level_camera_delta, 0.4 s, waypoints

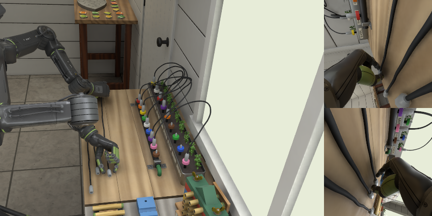R -116 925 1028, 18 61 -77, 98 -1 22, 14, tips 14 26 124, 15 66 125, 7 44 74, -10 40 66, -22 39 59. L -222 922 1563, -14 61 78, -98 1 -18, 1, tips 15 -36 124, 17 -59 126, 7 -45 63, -10 -41 57, -22 -41 52. Base. Camera 936, 5 53 85, 100 -9 0

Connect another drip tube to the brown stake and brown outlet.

R501499496500500500486t501507499i501495499m500500499r500500499l501500499 L499503499499500501499t502481493i502519492m500500499r500498499l500500500 B500500500
